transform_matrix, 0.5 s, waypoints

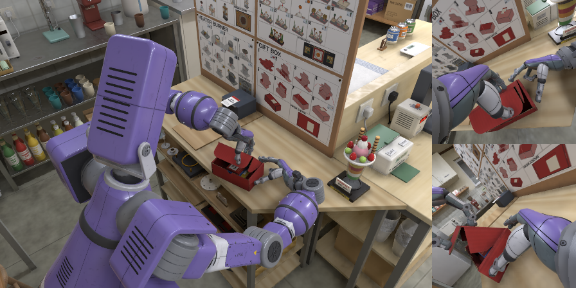R 565 24 898, -55 77 -31, 81 58 0, 96, tips 15 -12 123, 23 106 124, 6 106 126, -10 40 66. L 517 58 981, -9 -2 -100, -96 -25 9, 49, tips 15 -15 124, 21 -78 125, 4 -78 125, -12 -78 122. Base. Camera -83 -570 1800, 46 60 -66, 76 -65 -6
right matrix: -0.182 0.813 -0.553 0.565 0.253 0.582 0.773 0.024 0.950 0.001 -0.311 0.898; gripper: 0.096; thumb: 0.015 -0.012 0.123; index: 0.023 0.106 0.124; middle: 0.006 0.106 0.126; ring: -0.010 0.040 0.066
left matrix: 0.254 -0.963 -0.087 0.517 -0.967 -0.253 -0.024 0.058 0.001 0.090 -0.996 0.981; gripper: 0.049; thumb: 0.015 -0.015 0.124; index: 0.021 -0.078 0.125; middle: 0.004 -0.078 0.125; ring: -0.012 -0.078 0.122
base: 0.000 0.000 0.000

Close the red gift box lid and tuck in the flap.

right matrix: -0.182 0.816 -0.548 0.566 0.253 0.578 0.776 0.023 0.950 0.003 -0.312 0.898; index: 0.024 0.107 0.124; middle: 0.006 0.106 0.125
left matrix: 0.253 -0.958 0.134 0.514 -0.967 -0.251 0.036 0.057 -0.001 -0.138 -0.990 0.968; gripper: 0.039; thumb: 0.016 -0.022 0.124; index: 0.021 -0.074 0.125; middle: 0.004 -0.076 0.125; ring: -0.012 -0.072 0.122
